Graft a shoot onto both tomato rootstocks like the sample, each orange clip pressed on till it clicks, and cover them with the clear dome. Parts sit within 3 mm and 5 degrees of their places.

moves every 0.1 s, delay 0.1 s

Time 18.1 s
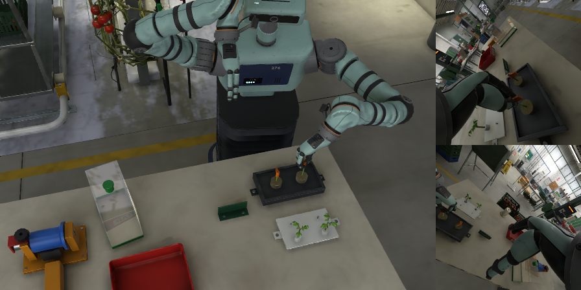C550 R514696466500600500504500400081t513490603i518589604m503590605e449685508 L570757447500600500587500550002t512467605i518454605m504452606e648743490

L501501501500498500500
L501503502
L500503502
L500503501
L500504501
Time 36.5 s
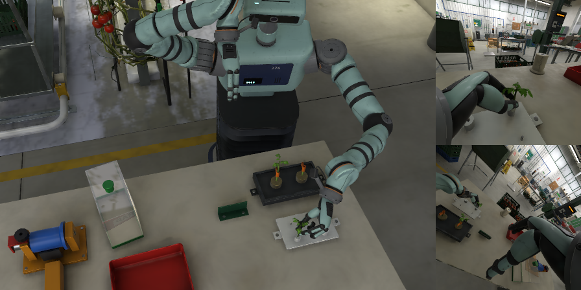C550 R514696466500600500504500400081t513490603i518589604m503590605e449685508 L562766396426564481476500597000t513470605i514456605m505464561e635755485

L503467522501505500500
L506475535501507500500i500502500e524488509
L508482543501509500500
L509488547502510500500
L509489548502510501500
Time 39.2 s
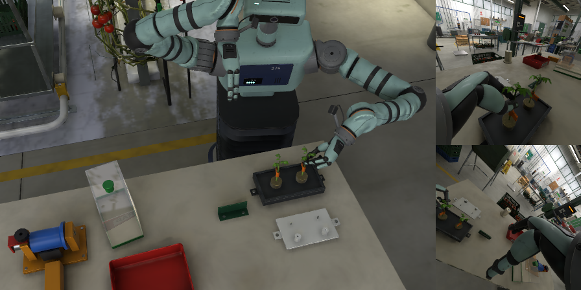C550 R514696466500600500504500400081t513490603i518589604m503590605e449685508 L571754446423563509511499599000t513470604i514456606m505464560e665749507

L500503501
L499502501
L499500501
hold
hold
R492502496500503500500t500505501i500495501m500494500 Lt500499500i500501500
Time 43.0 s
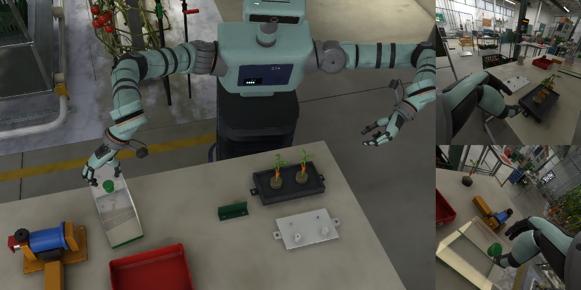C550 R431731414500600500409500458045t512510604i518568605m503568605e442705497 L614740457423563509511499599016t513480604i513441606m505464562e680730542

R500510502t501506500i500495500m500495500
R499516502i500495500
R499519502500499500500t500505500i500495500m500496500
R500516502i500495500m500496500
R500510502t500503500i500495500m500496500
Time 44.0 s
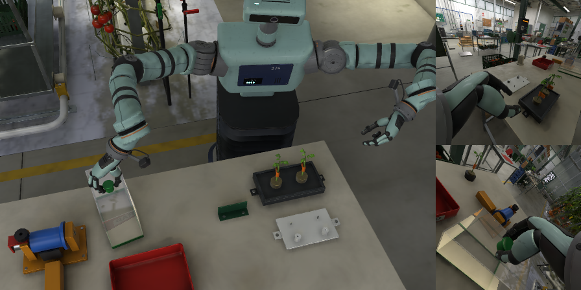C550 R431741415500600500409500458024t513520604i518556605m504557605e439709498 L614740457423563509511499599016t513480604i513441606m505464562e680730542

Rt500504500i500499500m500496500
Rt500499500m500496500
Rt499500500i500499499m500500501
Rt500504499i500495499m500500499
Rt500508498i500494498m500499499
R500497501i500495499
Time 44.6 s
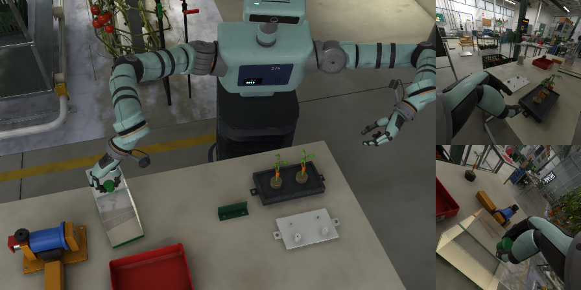C550 R431741415500600500409500458020t513521604i518553605m504554605e439709498 L614740457423563509511499599016t513480604i513441606m505464562e680730542

R502490502
R504479503500499500500
R508465504500497500500t501506499
R512453504500496500500i499494498m500498499
R515448505500496500500t501507499m500497499e523473498
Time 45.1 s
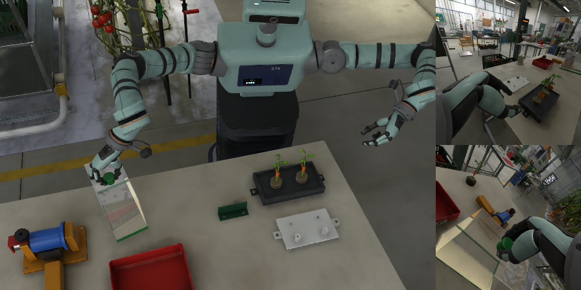C550 R434727415500600500411500454019t513522604i518553605m503554605e443703498 L613740457423563509511499599016t513480604i513441606m505464562e680730542

R518448506500495500500t501508498i499493498e525472499 Le500506496
R524451507500493501500t502509498e525475501
R530457508500491501500e523478502
R537465510500489500500
R543473512500487500500
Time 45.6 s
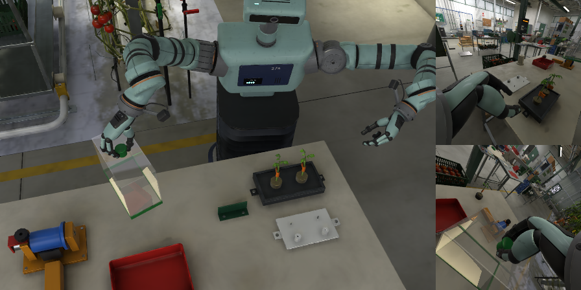C550 R449703418500600500419500441018t513522604i518552605m503553605e454689500 L614740457423563509511499599016t513480604i513441606m505464562e680731542

R547483513500485500500
R549490513500484499500
R550495513500484499500
R550498513500484500500
R551499514500484499500
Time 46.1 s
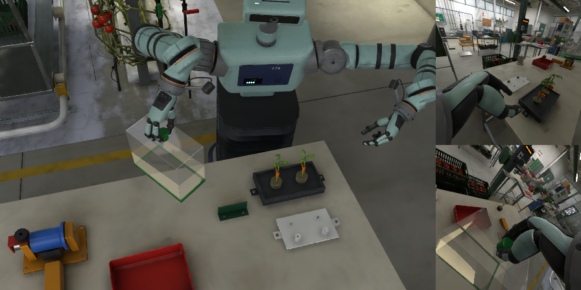C550 R477699424499600500440499420018t513522604i518552605m503553605e456685503 L614740457423563509511499599016t513480604i513441606m505464562e680731542

R551499514500485499500
R550499513500485499500
R550499513501484499500t500509498
R551499513501484499500
R551499513500484499500
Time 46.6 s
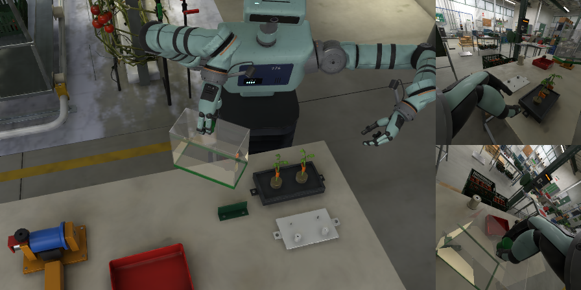C550 R502699430499600500463500407018t513522604i518552605m503553605e460683502 L614740457423563509511499599016t513480604i513441606m505464562e680731542

R551499513500484499500
R550499513500484499500
R550499513500484499500e524503488
R550499513500484499500e526504488
R550499512500484499500e528503489
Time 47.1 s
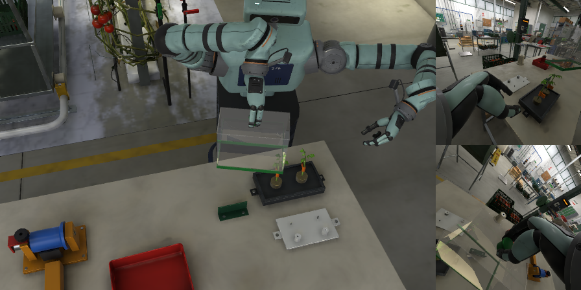C550 R531699437499600500492500400018t513522604i518552605m503553605e472682498 L614740457423563509511499599016t513480604i513441606m505464562e680731542

R549499513500484499500
R547499513500485499500
R543499512500487499500
R531498508500490499500
R518498505500493499500
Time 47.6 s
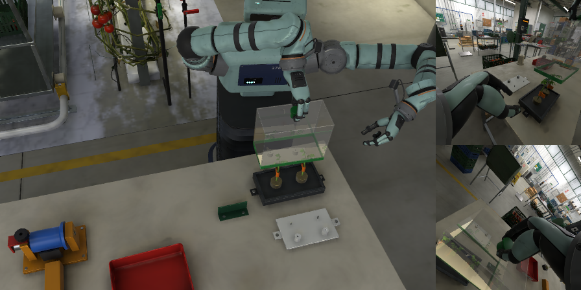C550 R557699443499600500519500402018t513522604i518552605m503553605e487682494 L614740457423563509511499599016t513480604i513441606m505464562e680731542

R508499503
R502499502
hold
R499498501500499500500
hold
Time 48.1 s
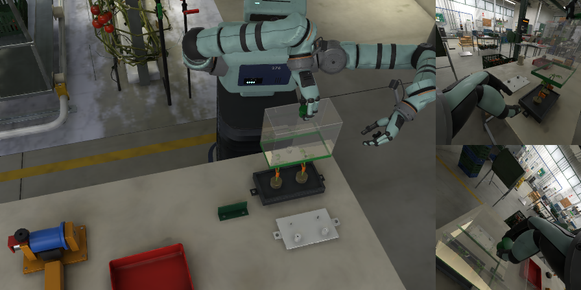C550 R561699443500600500524500403018t513522604i518552605m503553605e491683494 L614740457423563509511499599016t513480604i513441606m505464562e680731542

hold
R498498502
hold
hold
hold
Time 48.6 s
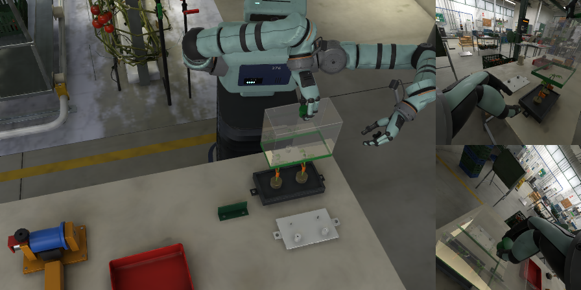C550 R561699443500600500524500403018t513522604i518552605m503553605e491683494 L614740457423563509511499599016t513480604i513441606m505464562e680731542

hold
hold
R498498501
hold
R498498502
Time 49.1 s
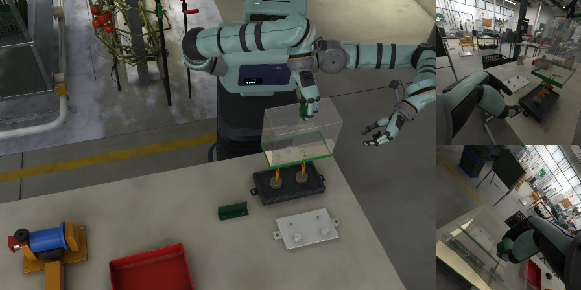C550 R561699443500600500524500403018t513522604i518552605m503553605e491683494 L614740457423563509511499599016t513480604i513441606m505464562e680731542

R498498502
hold
R498500501
R498507502498500499500
R498516502497500499500
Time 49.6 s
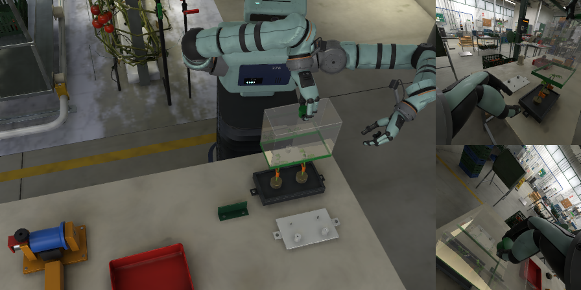C550 R561701443500600499524499403018t513522604i518552605m503553605e489683493 L614740457423563509511499599016t513480604i513441606m505464562e680731542

R498524501499500499500
R499531500502500499500
R499533499503500498500
R498533498503500498500
R498533498503500499500
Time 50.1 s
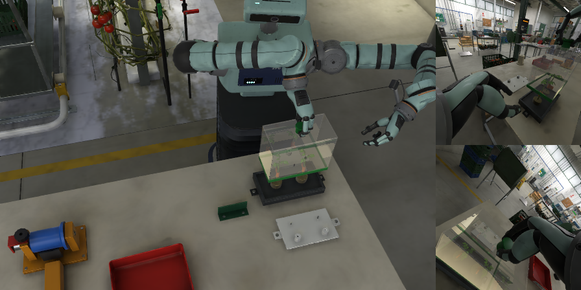C550 R560716443503600501524500403018t513522604i518552605m503553605e484689488 L614740457423563509511499599016t513480604i513441606m505464562e680731542

R498532499503500499500e495521487 L499498502
R499525500503500499500
R499517500502500499500
R499510501
R498506502
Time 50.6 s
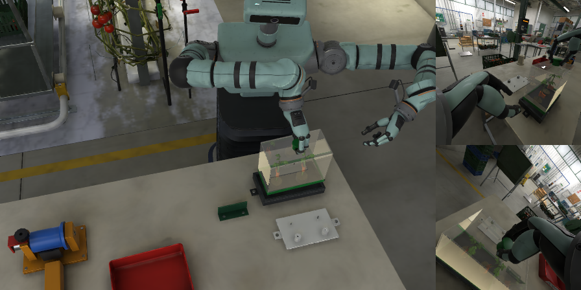C550 R560731442504600505524504403018t513522604i518552605m503553605e481698483 L614740457423563509511499599016t513480604i513441606m505464562e680731541

R498503501
R497502499
R496500497
R495499496
R495499497499500500500
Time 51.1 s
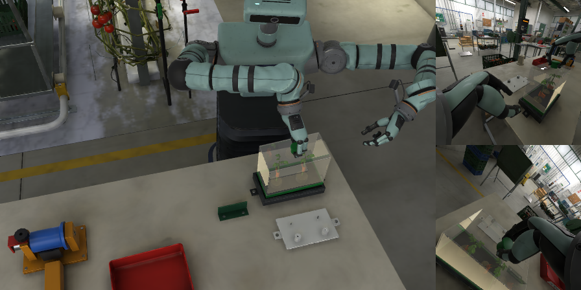C550 R559733441504600505524504403018t513522604i518552605m503553605e480699482 L614740457423563509511499599016t513480604i513441606m505464562e680731541

R496500500497500501500
R499500504496500502500
R501501507496500502500
R502501509496500502500
R503501509496500502500
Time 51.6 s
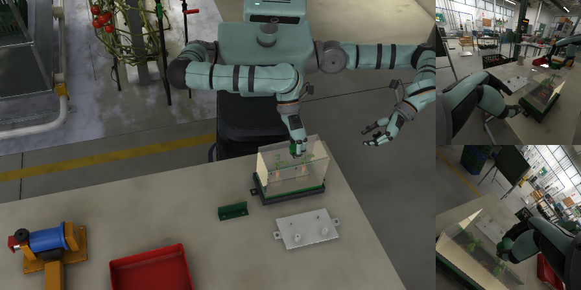C550 R559735442501600499524498403018t513522604i518552605m503553605e480699483 L614740457423563509511499599016t513480604i513441606m505464562e680731541

R503502507
R502503505
hold
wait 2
Rt500504499i500496499m500498499
Rt500501500i500500501m500499500
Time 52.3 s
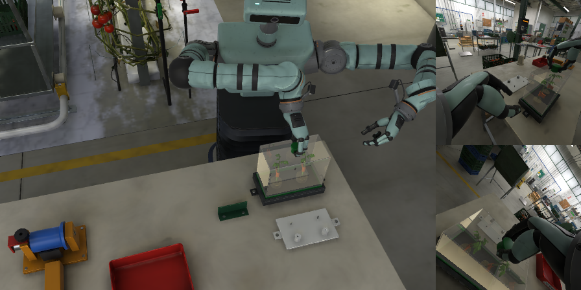C550 R561736444500600497524497403019t513522604i518553606m503553605e481698483 L614740457423563509511499599016t513480604i513441606m505464562e680731541

Rt500499500i500501500m500501500
Rt500498500i500502500m500502500
Rt500498500i500502499m500503500
Rt500497500i500503500m500503500
Rt500492500i500511500m500509500
R498496501t500487500i500516500m500514500
R498489501t500488500i500515500m500514500
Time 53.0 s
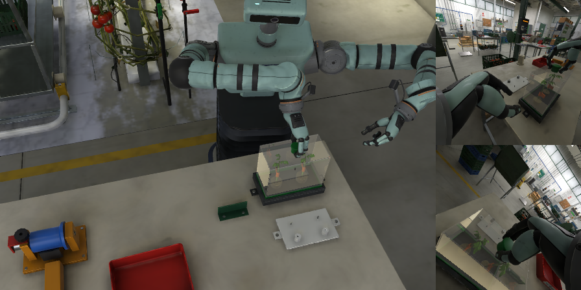C550 R561736444500600497524497403027t512518604i518557606m503558605e481698483 L614740457423563509511499599016t513480604i513441606m505464562e680731541

R498480502t500493500
R493471503
R486466504499500500500
R472469507
R462476509
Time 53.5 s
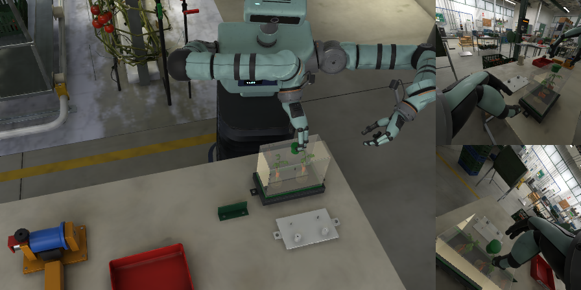C550 R556723445500600496524496403053t512507604i518572606m503572605e476692488 L614740457423563509511499599016t513480604i513441606m505464562e680731541

R467484508
R478490505
R490494503
hold
hold
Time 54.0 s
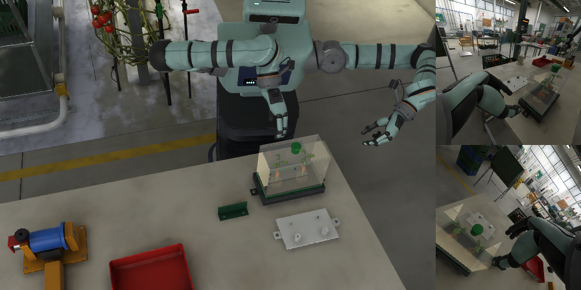C550 R544717447500600496524496403053t512507604i518572606m503572605e468690491 L614740457423563509511499599016t513480604i513441606m505464562e680731541

hold
hold
hold
hold
hold
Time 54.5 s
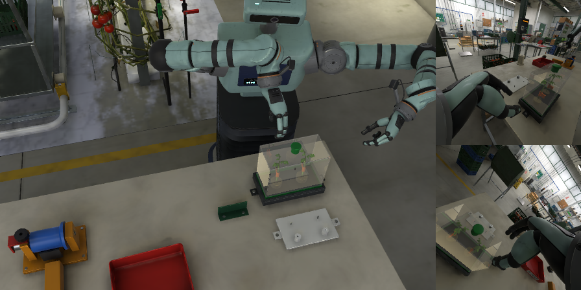C550 R544717447500600496524496403053t512507604i518572606m503572605e468690491 L614740457423563509511499599016t513480604i513441606m505464562e680731541

hold
hold
hold
hold
hold
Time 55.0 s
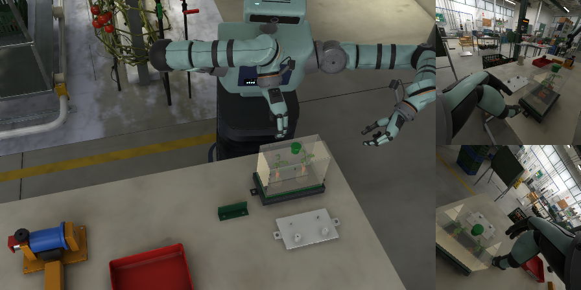C550 R544717447500600496524496403053t512507604i518572606m503572605e468690491 L614740457423563509511499599016t513480604i513441606m505464562e680731541

hold
hold
hold
hold
hold
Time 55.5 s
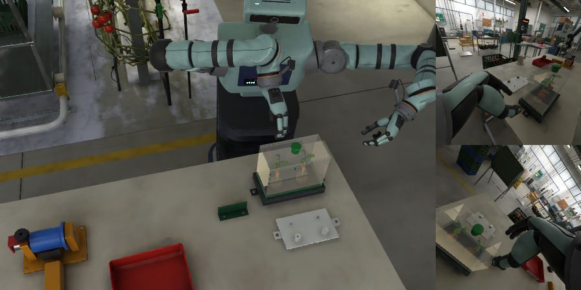C550 R544717447500600496524496403053t512507604i518572606m503572605e468690491 L614740457423563509511499599016t513480604i513441606m505464562e680731541

done
